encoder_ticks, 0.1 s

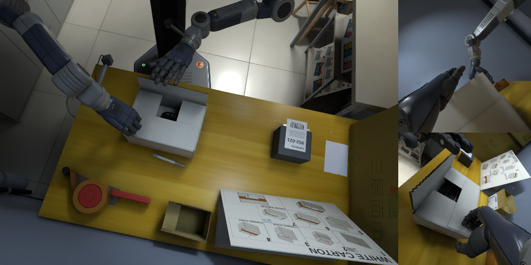R joints 42 74 -87 81 86 -65 -28, 528 -139 883, -7 -14 -99, 44 88 -15, 40, tips 15 19 125, 21 73 125, 4 75 125, -13 76 122, -27 77 109. L joints 73 38 -139 117 -68 -41 94, 413 -12 916, 68 -39 -62, -54 30 -78, 30, tips 56 -103 74, 26 -143 97, 5 -154 101, -17 -145 97, -40 -120 89. Torso joints 563. Base. Camera 810 31 1645, -29 8 -95, 5 100 7
2529,2887,1057,2968,3030,1311,1726,40,15,19,125,21,73,125,4,75,125,-13,76,122,-27,77,109,2879,2480,472,3374,1276,1580,3115,30,56,-103,74,26,-143,97,5,-154,101,-17,-145,97,-40,-120,89,563,0,0,2048

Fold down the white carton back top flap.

2529,2886,1052,2965,3025,1309,1724,38,15,19,125,21,71,125,4,74,125,-13,75,122,-27,77,109,2869,2439,448,3269,1059,1565,3303,29,56,-105,74,26,-143,97,5,-154,101,-17,-144,98,-40,-123,85,562,0,0,2048
